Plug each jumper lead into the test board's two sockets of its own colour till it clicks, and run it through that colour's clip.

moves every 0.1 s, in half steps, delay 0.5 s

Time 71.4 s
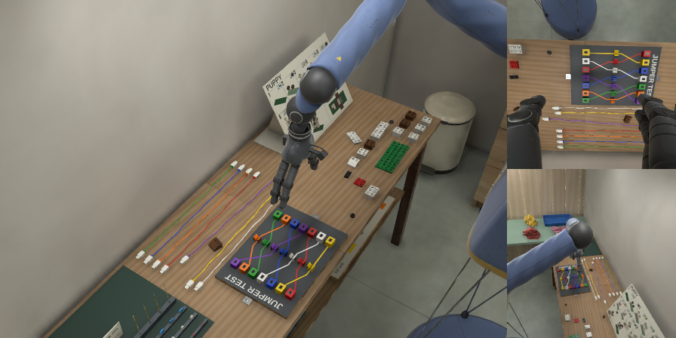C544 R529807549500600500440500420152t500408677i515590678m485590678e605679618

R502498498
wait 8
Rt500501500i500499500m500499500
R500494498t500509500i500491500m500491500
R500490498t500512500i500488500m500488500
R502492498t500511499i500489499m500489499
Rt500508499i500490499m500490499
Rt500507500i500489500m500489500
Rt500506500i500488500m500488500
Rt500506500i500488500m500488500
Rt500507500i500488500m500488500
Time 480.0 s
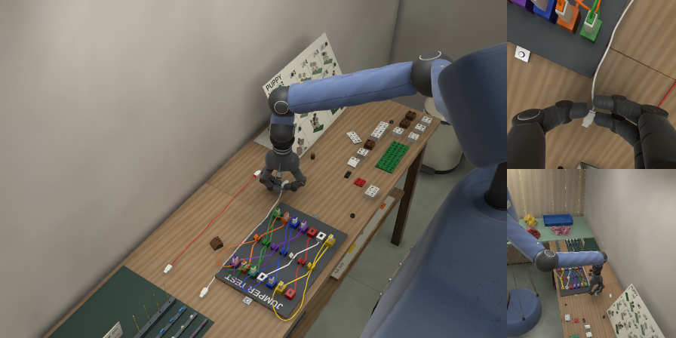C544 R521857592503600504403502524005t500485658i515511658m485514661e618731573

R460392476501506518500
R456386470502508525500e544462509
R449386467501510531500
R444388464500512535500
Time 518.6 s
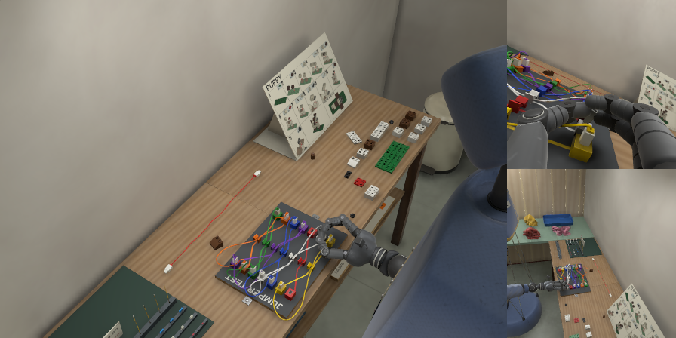C544 R548849540417503556551462578000t500489660i515500655m485514663e693773530

hold
hold
R501498498
hold
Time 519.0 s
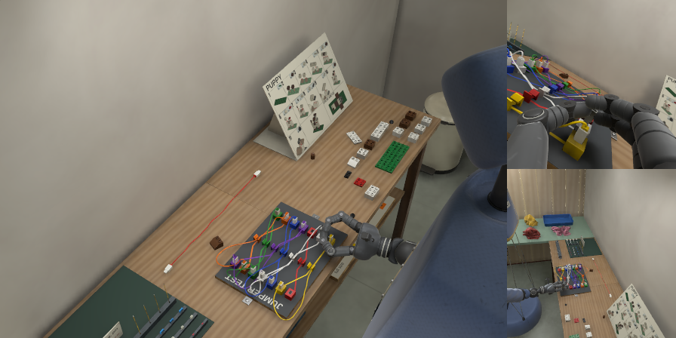C544 R549849540406503535531458585000t500489660i515500655m485514663e695763536

R498500499503498499500
R496502498504498495500
R498504499
R498502499
R498502499
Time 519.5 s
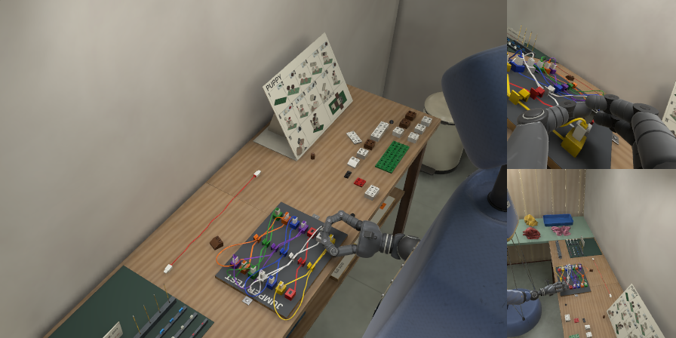C544 R549849540405502531527457586000t500489660i515500655m485514663e696762536

R498502499
R498502499
R499504497
R501506498
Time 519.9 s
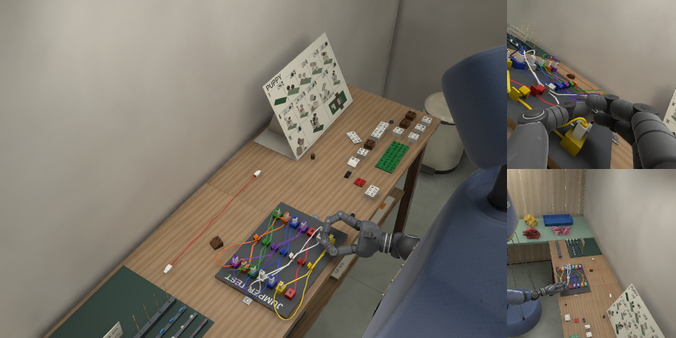C544 R549850540405504530525455586000t500489660i515500655m485514663e695762537

R501506498
hold
hold
hold
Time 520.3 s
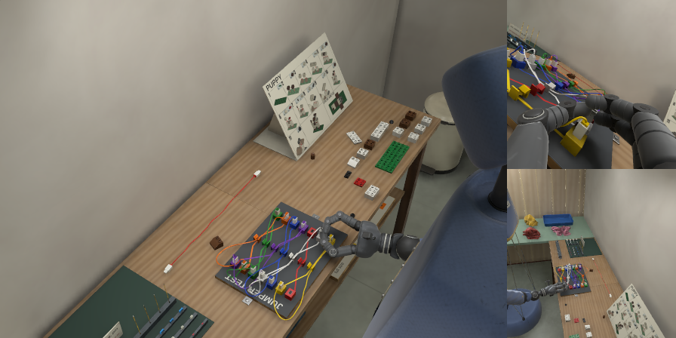C544 R548850540405504530525455586000t500489660i515500655m485514663e695762537

hold
R502504501500496500500
R503504499500494500500
R503506499500496500500
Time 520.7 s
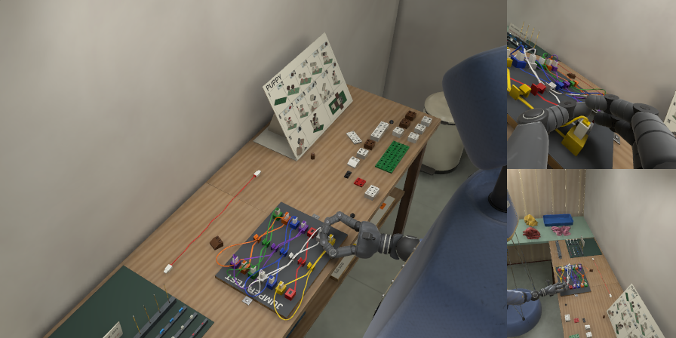C544 R548851540405504530525455586000t500489660i515500655m485514663e695762536

R503510497
R504514495
R502516496
hold
R502510496
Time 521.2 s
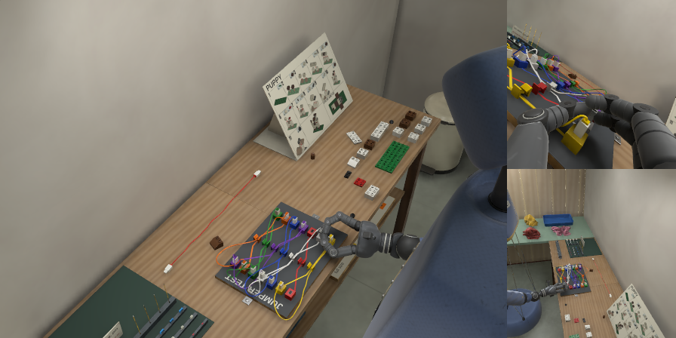C544 R549851540404504527523455586000t500489660i515500655m485514663e695762537

hold
hold
R502504496e496496505
R502498496t500520485m500479488
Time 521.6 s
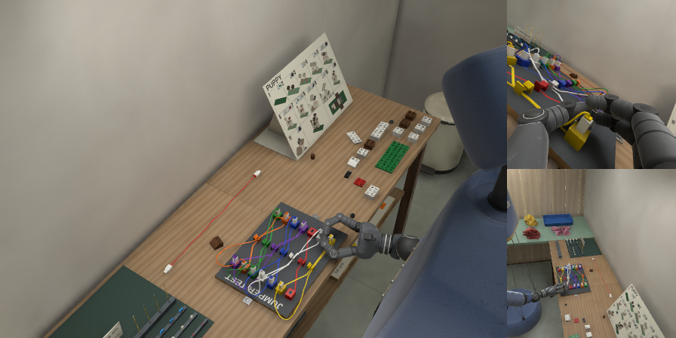C544 R549852540404503527523455586000t500489660i515500655m485514663e695763536

R502496496t500514489i500499499m500481490
Rt500503495i500508502m500493494
Rt500494498i500515504m500501497
Rt500493498m500502497
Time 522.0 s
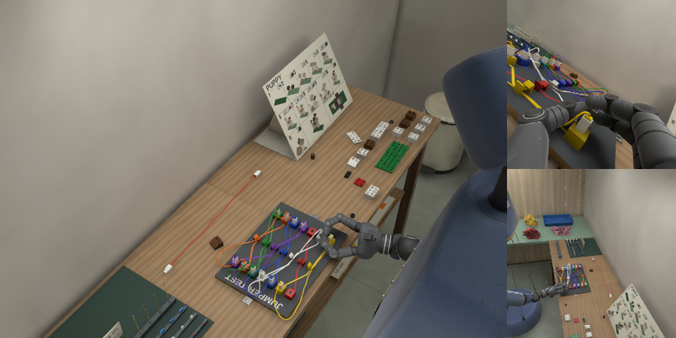C544 R549852540404503527523455586000t500489660i515500655m485514663e694762537

Rt500493499i500510503m500502497
Rt500495500
R502498496t500497500
Rt500496500i500503500m500501497
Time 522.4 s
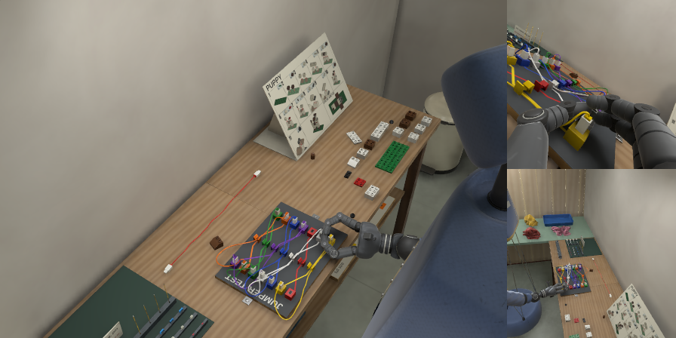C544 R549852540404504527523455586000t500488659i515506657m485515662e694762537

R502496496
R502494496t500497501i500502500
Rt500499501
Rt500501500m500500501
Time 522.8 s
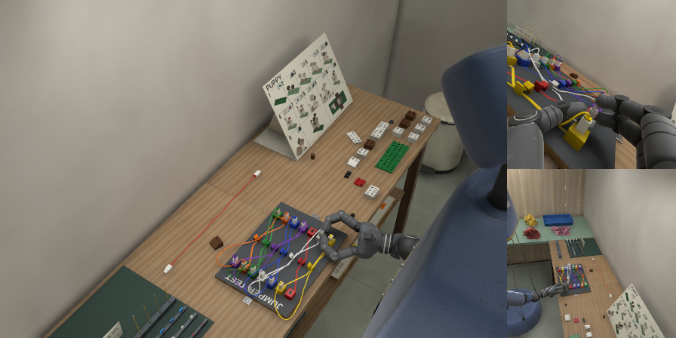C544 R549852540404504527522455586014t500481658i515516660m485518661e694762537

Rt500502500m500500502
Rt500502500
R501494498t500500501i500502500m500501501
R501478498t500499500
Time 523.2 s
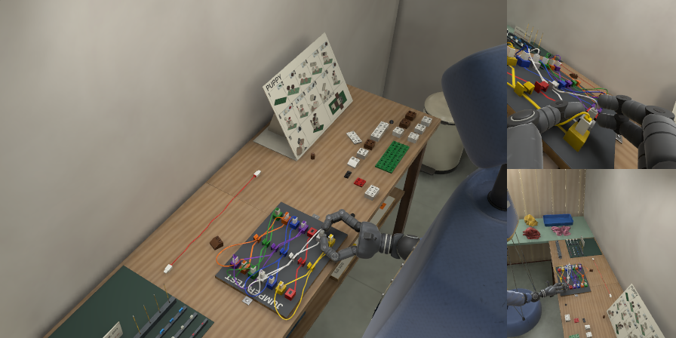C544 R549852540404504527523455586018t500478659i515518660m485519658e694761537

R502458496
R505434493
R502422496503498499500
R470430524505498498500
R431444557508500497500e481476529
R408460575511500494500e464490532
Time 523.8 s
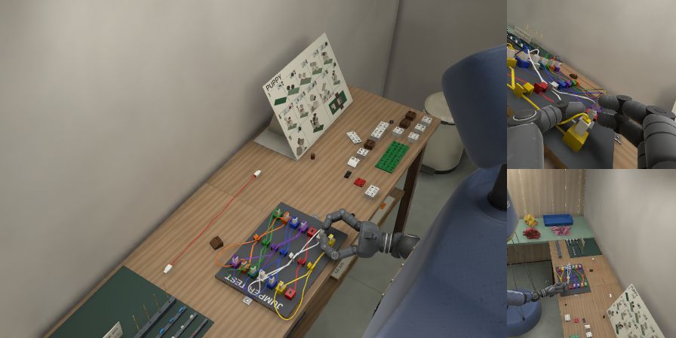C544 R549849540404504527523455586019t500479659i515520660m485520660e696758538

R403470582512498488500
R408480588514498478500
R417488593516498468500
R433500588518494455500
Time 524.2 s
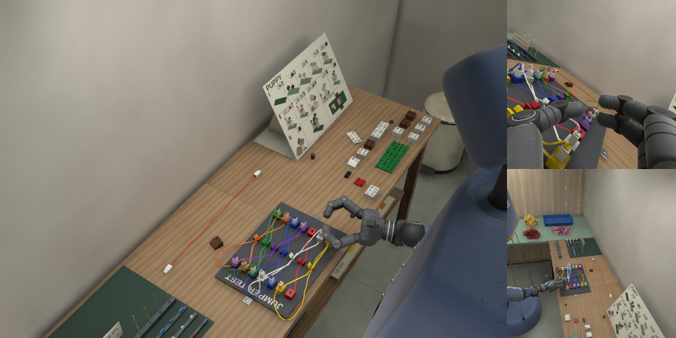C544 R545835543404504527522453585019t500478659i515520660m485520660e697750543

R447510586520492445500e468444543
R458516580519490443500e461446544
R466514572515486441500
R471512566513484440500
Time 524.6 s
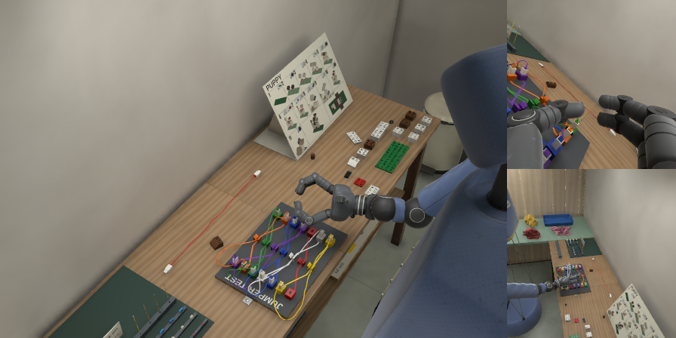C544 R525830562404513527515442580019t500478659i515520660m485520660e689747549

R471512560513484440500
R472512553509482440500
R474510550506478442500
R473510547504476441500
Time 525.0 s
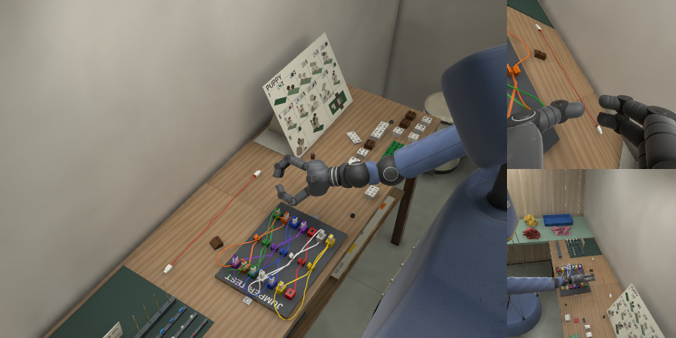C544 R513834580413543524486431571019t500478659i515520660m485520660e680738558

R472510542504476443500e349484540
R474508539501476444500e340478534
R477510538499476447500e331478526
R476512535497476448500
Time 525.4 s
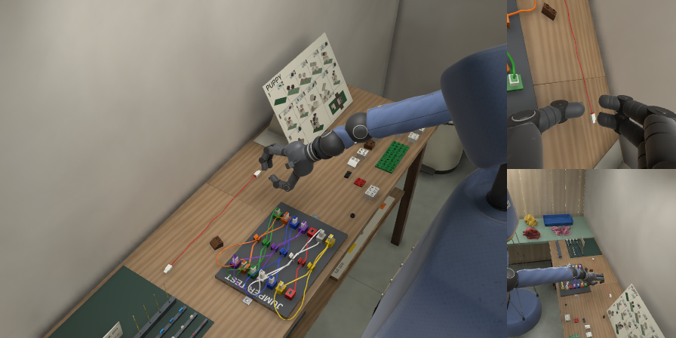C544 R508838593435573520449439560020t500478659i515520660m485520660e663734566

R477518532497478453500
R479526528494480458500
R482532525495480463500
R486540516497486472500
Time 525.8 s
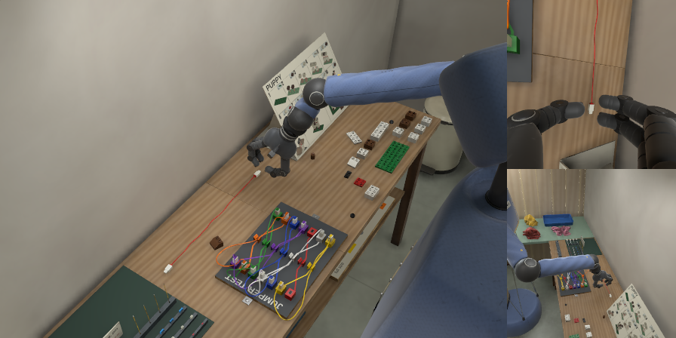C544 R503842603465593512419463547020t500478659i515520660m485520660e632729573

R493554501
R500548496500500496500
R502522495501500498500
hold
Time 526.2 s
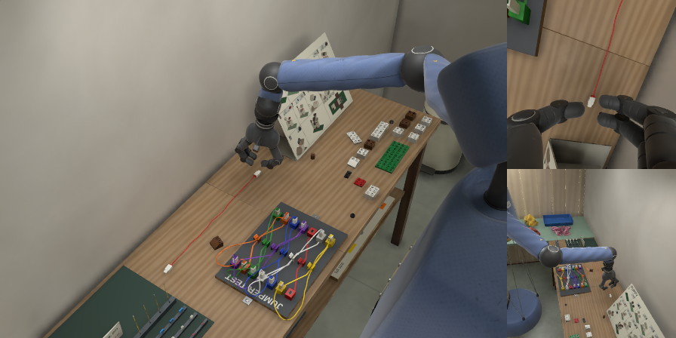C544 R500847611494600505406492532020t500478659i515520660m485520660e599727572

R500498496
hold
hold
R499518497
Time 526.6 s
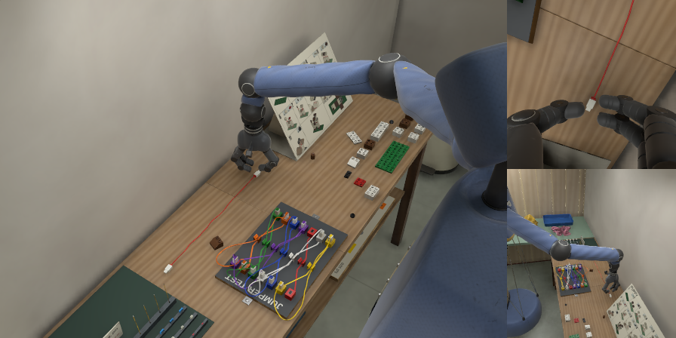C544 R499856613503600503404502528020t500478659i515520660m485520660e589731569

R499534497
R501534498
R501522498
R502518496
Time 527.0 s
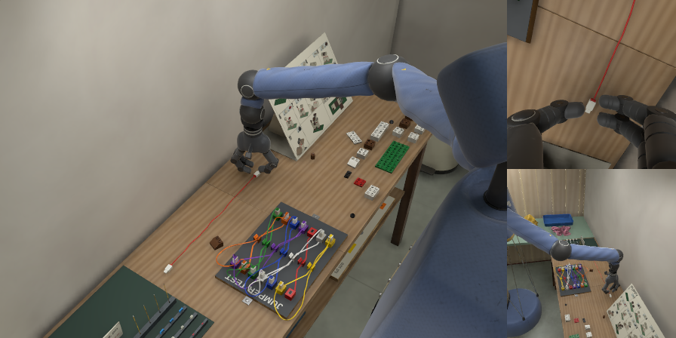C544 R499856613503600504404502528020t500478659i515520660m485520660e589731569

R500516496
R499508497
hold
Ri500501502
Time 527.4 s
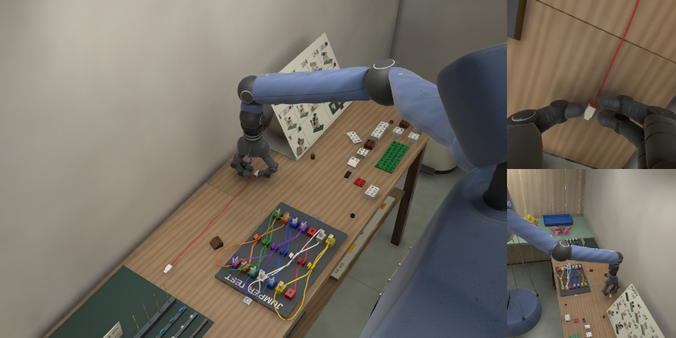C544 R499863613503600504404502528020t500478659i515520660m485520660e587735567

hold
Rt500500501i500502503
R502504496
R502506496t500504501i500498503m500497501
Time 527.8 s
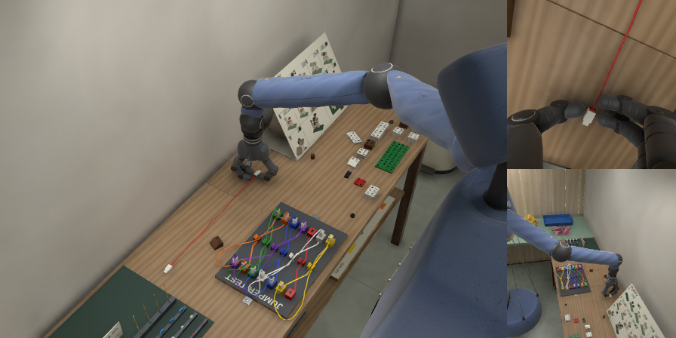C544 R498865613503600504404502528019t500478658i515519658m485520660e586736567

Rt500505501i500497502m500496501
Ri500497501m500495500
Rt500504500i500496501m500495500
R506508496t500503500m500496500
Rt500498500i500497501m500500501
Rt500500499i500500501m500498499
Rt500503498i500498500m500496498
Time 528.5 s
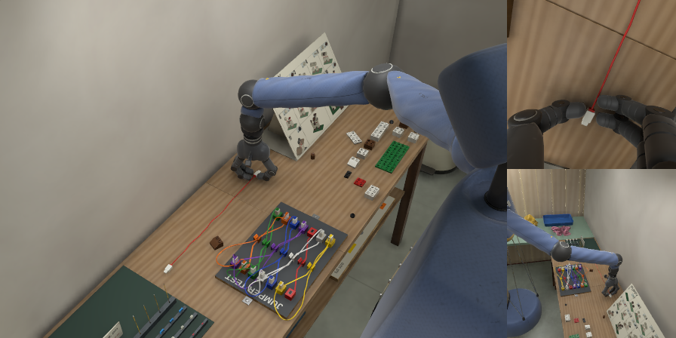C544 R498865613502600504404501528012t500482658i515517659m485517660e586736566

R506504496t500506497i500497499m500494497
R506494496m500495498
R506480496
R503460497t500506498m500494498
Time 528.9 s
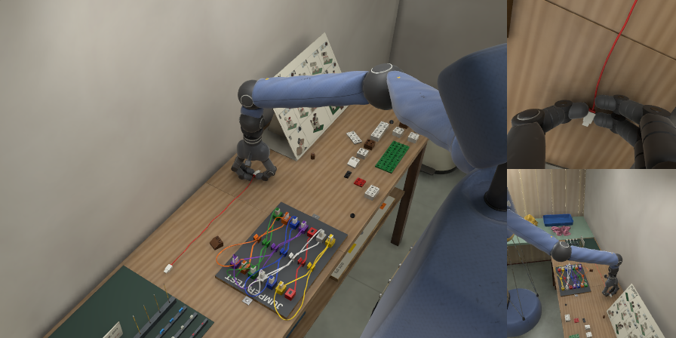C544 R498865613502600504404501528008t500483658i515514659m485514660e586736566

R500448496i500498500e499474508
R500464496
hold
Rt500506497m500492497
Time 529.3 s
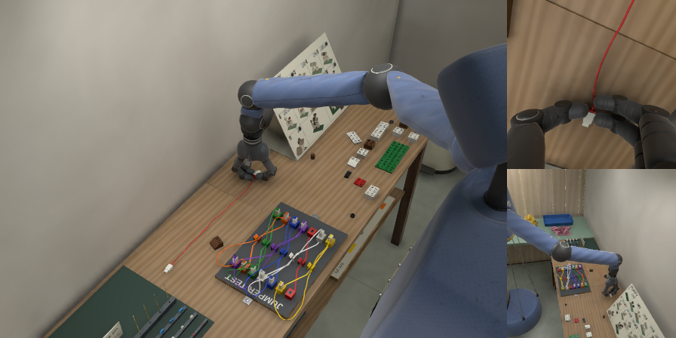C544 R499865613503600504404502528006t500484657i515512658m485514660e587736567

hold
R499490497
R495464491
R491434481501500503500
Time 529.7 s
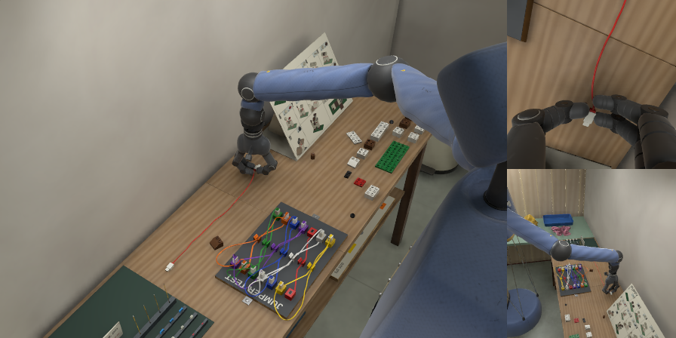C544 R499858613503600504404502528005t500485658i515511658m485515660e589731569

R487406461501502513500
R482392442499506526500
R479386429499508537500e617474523
R475390419498510543500
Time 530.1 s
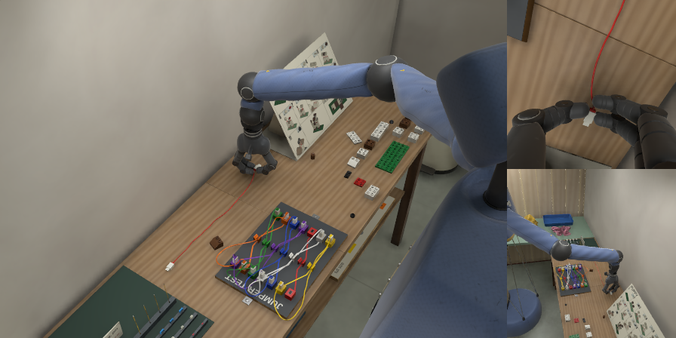C544 R498857613503600504404502528005t500485658i515510658m485515661e589730569

R475392413496512549500
R482398407494514552500
R492404400491516555500
R501412393487518560500e655512477
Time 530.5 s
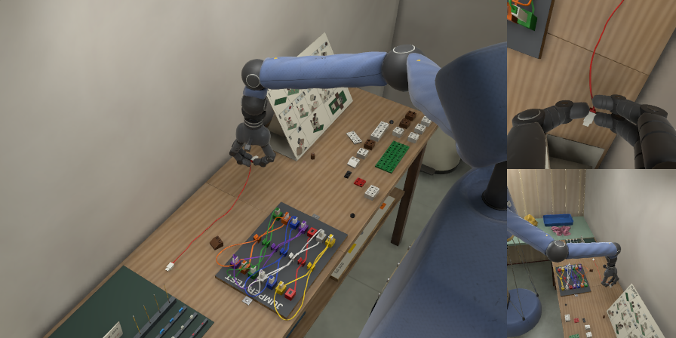C544 R495837604490599505406489531005t500485658i515510658m485515661e609723574

R514422390484522561500
R522432387480522561500
R525448389478522556500
R526462391477520551500
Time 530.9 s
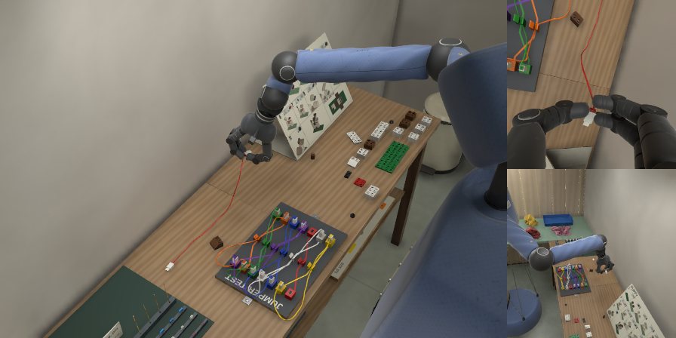C544 R490814585457590507418458540005t500485658i515510658m485515661e638724574

R525474393479520548500e583526460
R526486396481520542500e564532465
R528496397483518538500
R530508397483518534500
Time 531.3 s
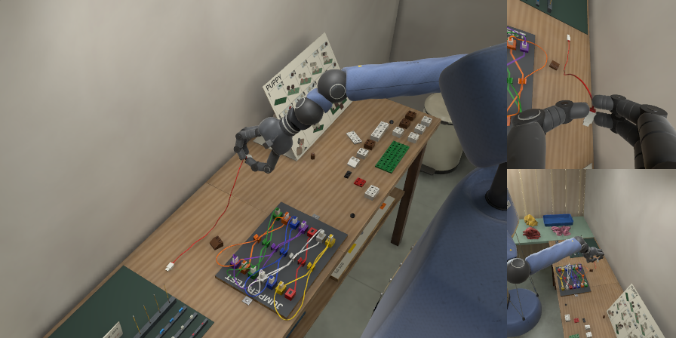C544 R492798562425566508449436557005t500485658i515510658m485515661e667727567

R529516399484518530500
R528522401486518527500e500584465
R528526401487518525500e491594461
R528528403487516525500
